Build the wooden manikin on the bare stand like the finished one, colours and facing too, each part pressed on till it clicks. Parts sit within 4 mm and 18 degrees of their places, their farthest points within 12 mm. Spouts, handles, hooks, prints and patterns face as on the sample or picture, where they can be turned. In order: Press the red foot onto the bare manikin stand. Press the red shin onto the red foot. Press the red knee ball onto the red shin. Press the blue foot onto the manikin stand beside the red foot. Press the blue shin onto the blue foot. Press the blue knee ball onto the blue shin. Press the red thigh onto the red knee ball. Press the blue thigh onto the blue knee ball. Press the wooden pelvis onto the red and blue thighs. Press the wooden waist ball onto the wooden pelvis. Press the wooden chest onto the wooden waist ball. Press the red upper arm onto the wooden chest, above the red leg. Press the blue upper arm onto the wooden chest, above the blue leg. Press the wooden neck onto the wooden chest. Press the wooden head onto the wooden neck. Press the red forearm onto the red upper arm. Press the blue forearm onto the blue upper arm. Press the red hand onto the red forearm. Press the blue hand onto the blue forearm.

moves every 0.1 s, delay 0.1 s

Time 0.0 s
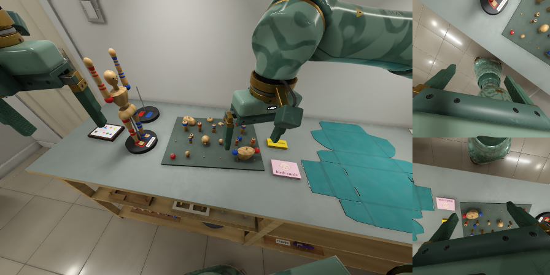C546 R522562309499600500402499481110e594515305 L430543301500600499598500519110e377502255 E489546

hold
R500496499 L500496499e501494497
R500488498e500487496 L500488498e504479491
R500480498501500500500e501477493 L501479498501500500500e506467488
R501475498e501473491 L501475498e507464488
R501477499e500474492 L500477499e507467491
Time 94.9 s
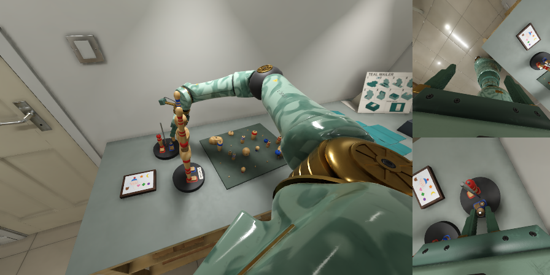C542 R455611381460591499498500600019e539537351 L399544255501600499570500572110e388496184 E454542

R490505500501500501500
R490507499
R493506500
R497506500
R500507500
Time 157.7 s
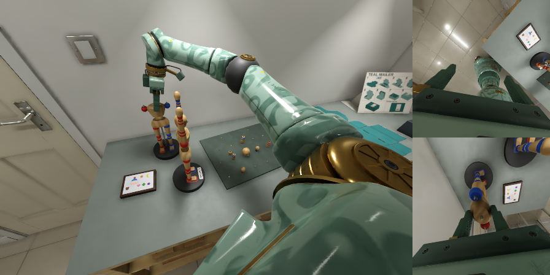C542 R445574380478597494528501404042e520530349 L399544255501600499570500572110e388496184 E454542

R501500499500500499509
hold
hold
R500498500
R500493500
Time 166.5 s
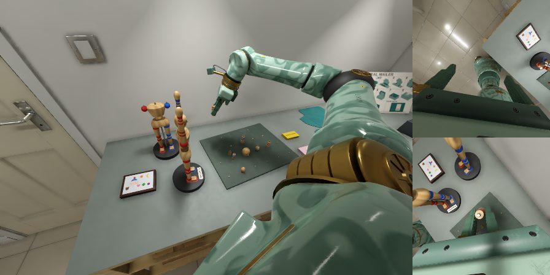C542 R504581383460591506516500599019e582534338 L399544255500600499570501572110e388496184 E454542

R449475496501490501500
R450476496500490501500
R449476496500490501500e453478512
R448477496501490500500
R448478495501490500500
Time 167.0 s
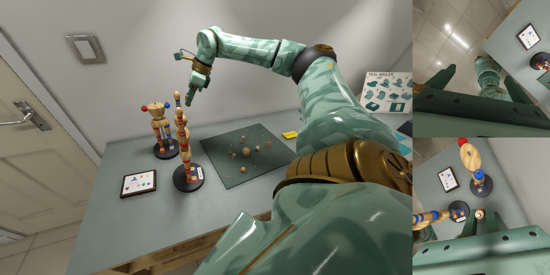C542 R475567381460591498495501600019e560523347 L399544255500600499570501572110e388496184 E454542

R447482495500490501500
R446487496500490501500
R450492497501491501500
R457499497501493501500
R469505497500495501500
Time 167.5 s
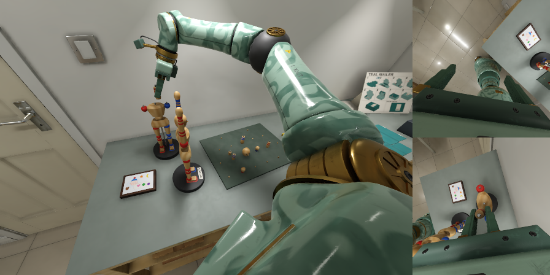C542 R447560379461592490477500597019e531517348 L399544255500600499570501572110e388496184 E454542

R483509499
R494508500501499500500
hold
hold
hold
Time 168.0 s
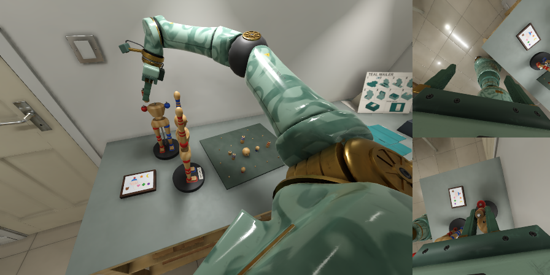C542 R438563378461591489472500596019e521518347 L399544255501600499570500572110e388496184 E454542

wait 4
R501499500
hold
hold
hold
R497501498
R494502497499500501500
R490505496
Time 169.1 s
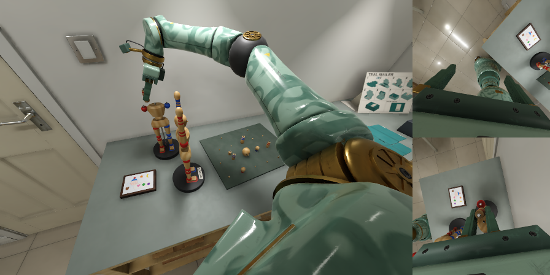C542 R438563378461591489472500596019e521518347 L399544255501600499570500572110e388496184 E454542

R490507496499500501500
R493507497
R497506499
R500506500
R500508500
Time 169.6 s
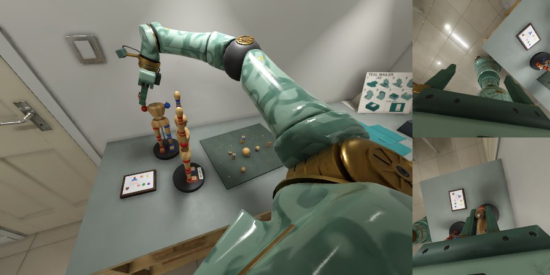C542 R434566377460591488472501596019e518521346 L399544255501600499570500572110e388496184 E454542

R500508500
R500509500500500500500
R499511500
R499512500
hold
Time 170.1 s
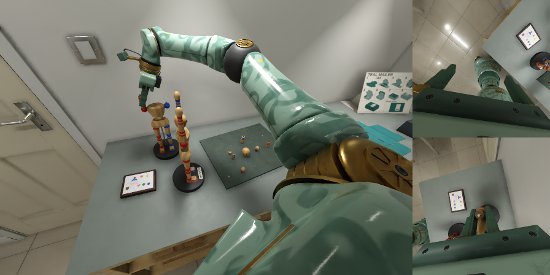C542 R433568377458590488473500596019e518522347 L399544255500600499570500572110e388496185 E454542

R500511500
hold
hold
R501506500
R501501500
R501501500
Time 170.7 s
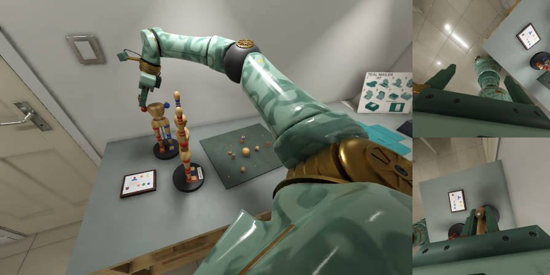C542 R433568377458590488473500596019e518522347 L399544255501600499570500572110e388496185 E454542

hold
hold
R500501499500499499510
hold
hold
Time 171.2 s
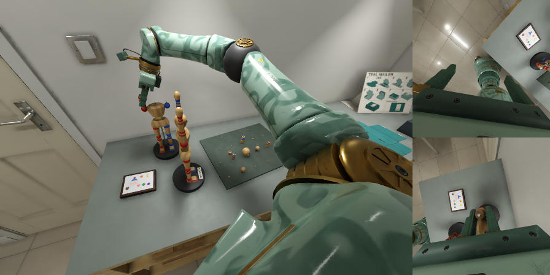C542 R433568377460591488472501596029e518522347 L399544255501600499570500572110e388496184 E454542

R501500499500500500500
R501496500
R501489500
R503480500
R508471501
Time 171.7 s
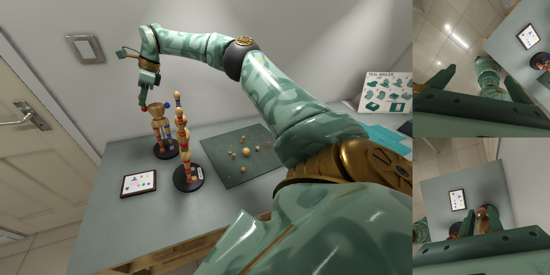C542 R433567377460591487472501596029e518521346 L399544255501600499570500572110e388496184 E454542

R521477502501500498500
R538494504501500496500
R550511506501500495500
R554519507501500495500
R553521507502500494500
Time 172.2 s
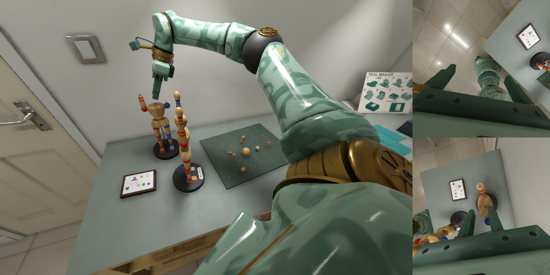C542 R447561378464593489472501596029e529517348 L399544255501600499570500572110e388496184 E454542

R552521506501500494500e541503500
R553521506501500494500
R553521506501500494500
R553521506501500494500
R552521506501500495500
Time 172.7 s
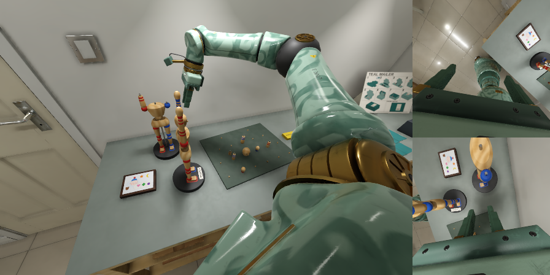C542 R475571382473596492473500596029e552520348 L399544254501600499570500572110e388496184 E454542

R552522506502499495500
R551523506502500494500
R550523506501500494500
R550525506501500494500
R548526506502500494500
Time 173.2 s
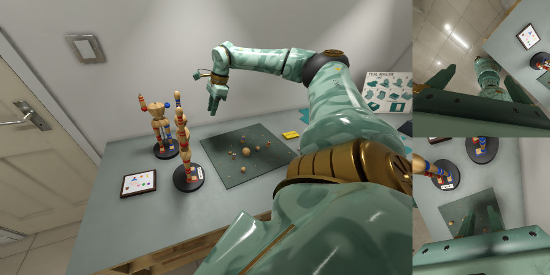C542 R504584385483598495472501596029e569527344 L399544254501600499570500572110e388496184 E454542

R548528506502500494500
R547529506502500495500
R545530506502500495500
R544532505501500495500
R543533505501500494500
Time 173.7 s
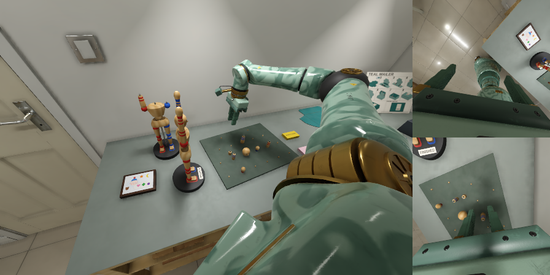C542 R529599388492600498472500596029e582535338 L399544254501600499570500572110e388496184 E454542

R539532505502500495500
R532528504502500496500
R522522503501500497500
R513516502
R505509501
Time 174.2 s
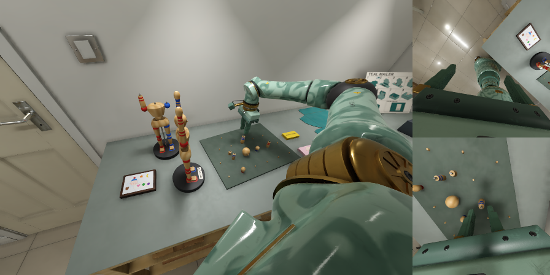C542 R545613390499600499472500596029e587540334 L399544254501600499570500572110e388496184 E454542

hold
hold
hold
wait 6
R500505499
R500511499
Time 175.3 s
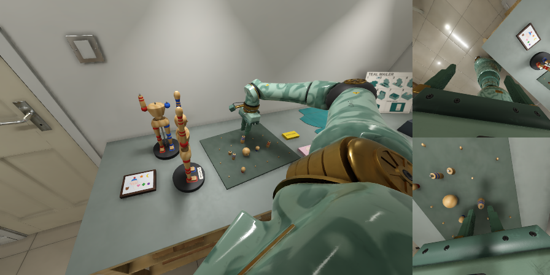C542 R546616390500600500472500596029e587540334 L399544254501600499570500572110e388496184 E454542

R501518499
R501523500
R500525500
R500523500
R500518500e494505502
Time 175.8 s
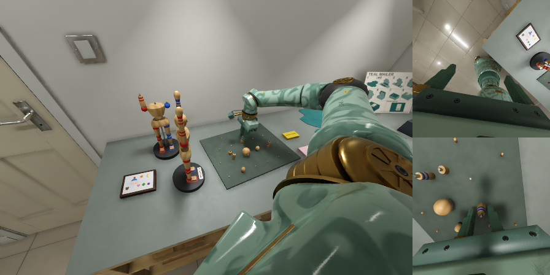C542 R547627390500600499472501596029e585540336 L399544254501600499570500572110e388496184 E454542

R500512500
hold
hold
R500500499
R500500499
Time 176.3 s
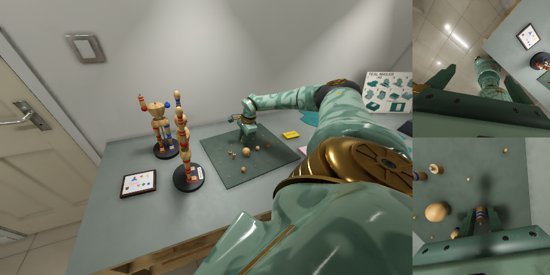C542 R547631390500600500472500596029e583541338 L399544254501600499570500572110e388496184 E454542

R500500500500500500471
R500499500
hold
hold
R500498500
R500493500
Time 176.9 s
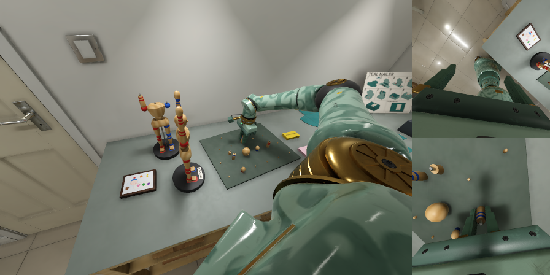C542 R547631390500600500472500596019e583541338 L399544254501600499570500572110e388496184 E454542

R499487499
R491477498
R480469498
R468464497
R461465496
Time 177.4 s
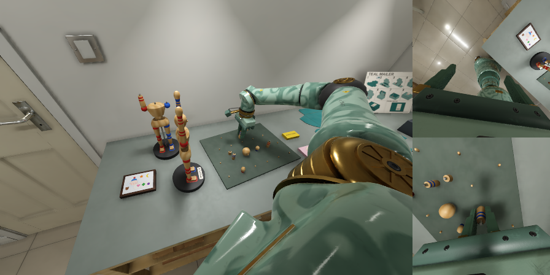C542 R541620390499600500472500596019e584540337 L399544254501600499570500572110e388496184 E454542

R458466496
R456466496
R455466496
R455467496
R456467496500500500500
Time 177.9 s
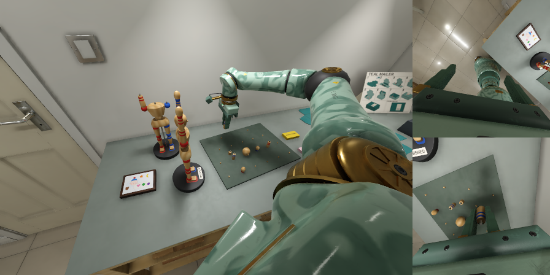C542 R520604388500600500472500596019e575536342 L399544254500600499570501572110e388496184 E454542

R457467496
R457467496
R456467496
R455467496
R455466497
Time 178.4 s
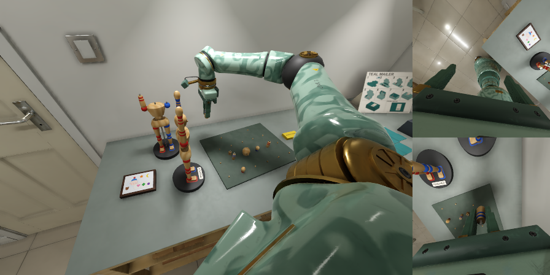C542 R495585386500600500472500596019e558528348 L399544254500600499570501572110e388496184 E454542

R456467496
R457467496
R456467496
R457468496501500500500
R462474496
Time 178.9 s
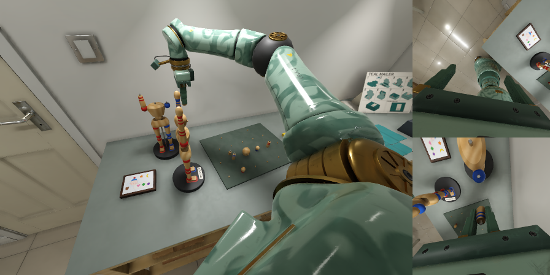C542 R471568385500600499472501596019e536519349 L399544254500600499570501572110e388496184 E454542

R469480497
R478490499
R487497499
R495501499
R499500500
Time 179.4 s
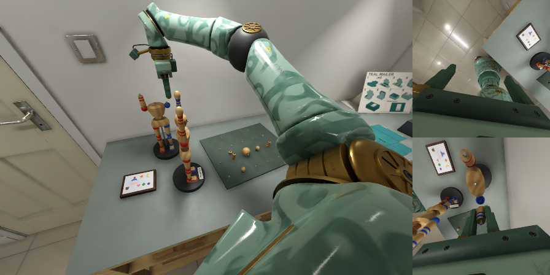C542 R459562384500600500472500596019e520515345 L399544254501600499570500572110e388496184 E454542

hold
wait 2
R498501499
R496503498
R494506497
R494508498
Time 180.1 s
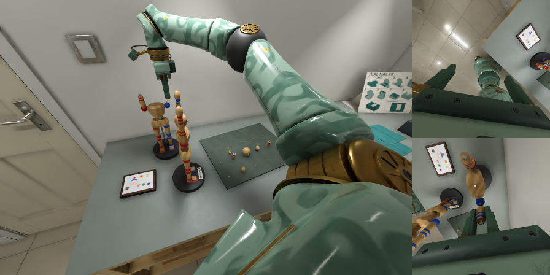C542 R458563384500600500472500596019e519515345 L399544254501600499570500572110e388496184 E454542

R497508499
R499507500
R500507500
R501508499
R501509500
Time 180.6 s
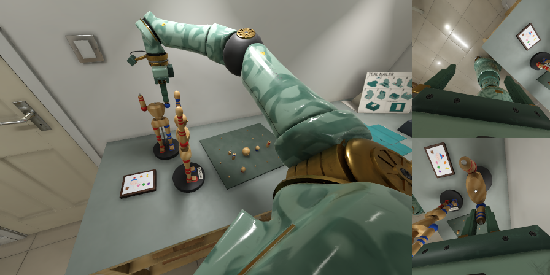C542 R456566383500600500472500596019e517517346 L399544254501600499570500572110e388496184 E454542

R500509500
R500511500499500500500
R500513500
hold
hold
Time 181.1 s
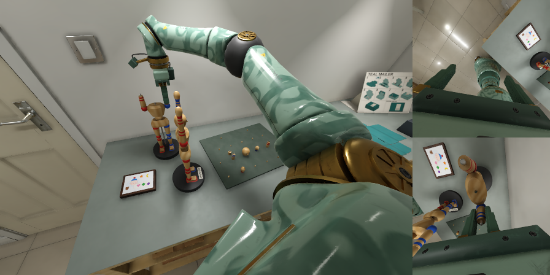C542 R456568384499600500473499596019e518518347 L399544255500600499570500572110e388496185 E454542

hold
R500507500
R500502499
R501501499
R501501499
hold
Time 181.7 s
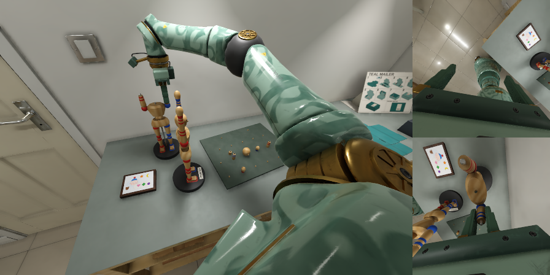C542 R456568383499600500473500596019e519518346 L399544254501600499570500572110e388496184 E454542

hold
R501501499499499500510
hold
R501500499500500500500
hold
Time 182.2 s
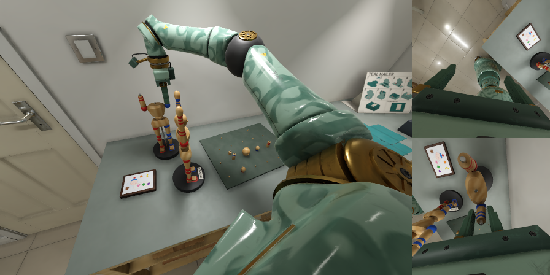C542 R456568383499600499472500596029e519518346 L399544254501600499570500572110e388496184 E454542

R500498500
R500493500
R500485500
R503472499500499500500
R510465497500497501500
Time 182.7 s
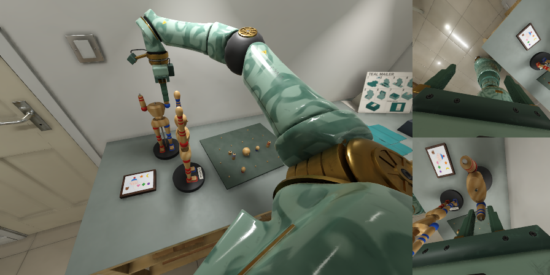C542 R456565383499600500472500596029e518517345 L399544254501600499570500572110e388496184 E454542

R527473494499492503500
R544490491498487505500
R552508491497484506500
R550520490496483506500
R545530490496482505500
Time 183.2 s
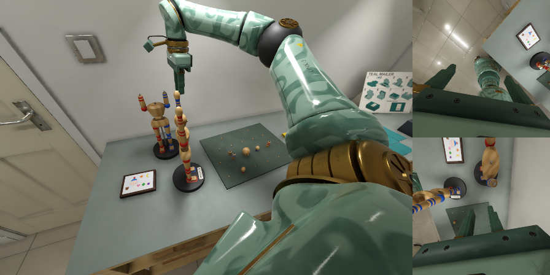C542 R474558380492600497454499589029e538513347 L399544254501600499570500572110e388496184 E454542

R541535491495482505500
R538540492495483505500
R536542493495484505500
R534544493495484505500
R533544493495484504500
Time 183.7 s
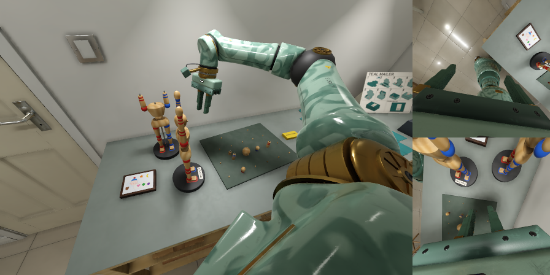C542 R492575376486598487431500572029e563526346 L399544254501600499570500572110e388496184 E454542

R533544493495484504500
R533543493495484504500
R533543493494484503500
R533544493494485503500
R533544493495485503500
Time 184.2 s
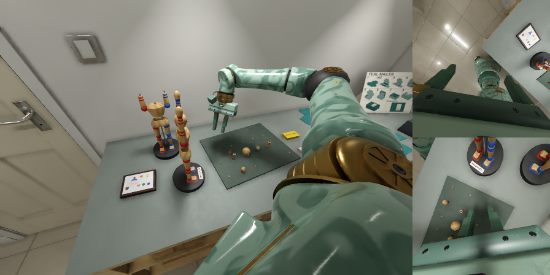C542 R512600372485595472412500547029e575536343 L399544254501600499570500572110e388496184 E454542

R532543493495485503500
R527537495495487502500e500504500
R520531496497490501500
R512522498498494500500
R507514498499497500500
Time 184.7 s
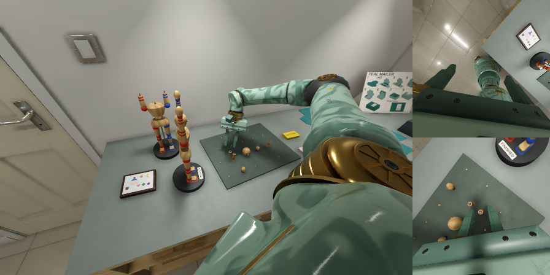C542 R526620368489592461403500526029e577540341 L399544254501600499570500572110e388496184 E454542

R503507500
hold
hold
hold
R500499499
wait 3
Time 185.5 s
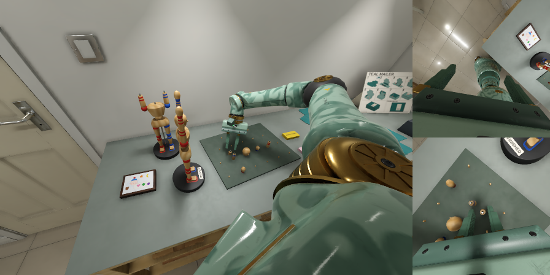C542 R527623368490591461403500524029e576541342 L399544254501600499570500572110e388496184 E454542

R500504500500500500495
R500509500
R500516500
R501520500
R500517500
R500511500
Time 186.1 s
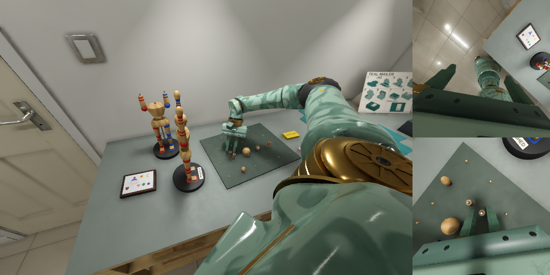C542 R527629368490591460403500524024e573542343 L399544254501600499570500572110e388496184 E454542

R500505499
hold
hold
hold
R500499500500500500476
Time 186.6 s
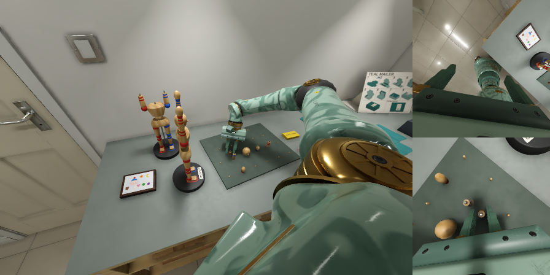C542 R527632368490591460403500524024e572543344 L399544254501600499570500572110e388496184 E454542

hold
hold
hold
R500496500
R500490500
R496480500500502500500
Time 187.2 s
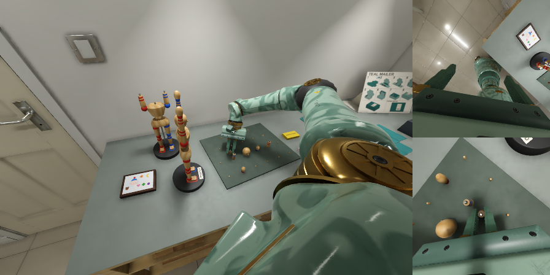C542 R527631368490591460403500524014e573543344 L399544254501600499570500572110e388496184 E454542

R489468501500505500500
R479460502500508500500
R471456504500511500500
R466455505499513500500
R464455505499513500500
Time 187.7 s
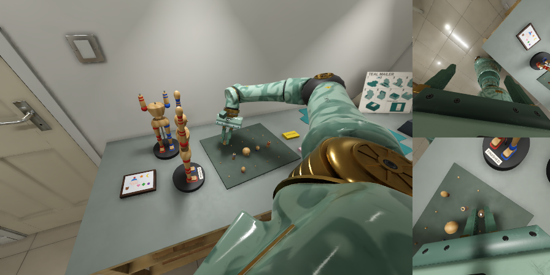C542 R519615370486592462406500535014e575539343 L399544254501600499570500572110e388496184 E454542

R463456504500514500500
R464456504500514500500e487485505
R464455505500514500500
R465456505500514500500
R464457505500514500500
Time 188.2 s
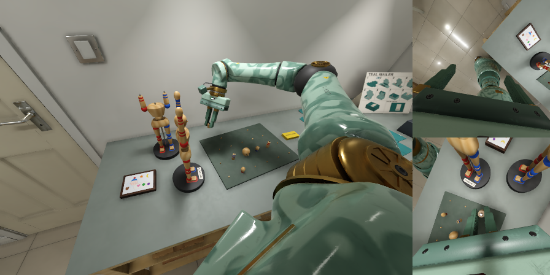C542 R497590373476591467420500560014e568533346 L399544255501600499570501572110e388496184 E454542

R464456505500514500500
R463455505500514500500
R464456505500514500500
R464456505500514500500
R464457505500514500500
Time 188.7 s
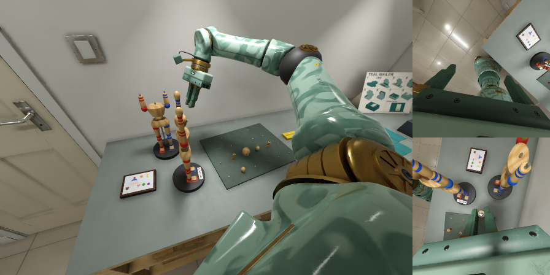C542 R478567376469591474437501578014e555525348 L399544255500600499570501572110e388496184 E454542

R461458505501515501500
R458462506501516501500
R457475506501516500500e461482496
R457497506500517500500
R464517506500514501500
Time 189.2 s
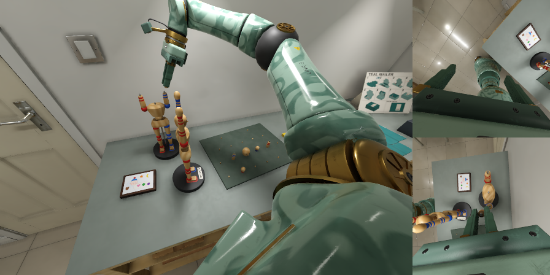C542 R457550379463592484462501592014e537515348 L399544255500600499570501572110e388496184 E454542

R478531504500509501500
R490531503
R498523501
R500512499501500500500
R501505499
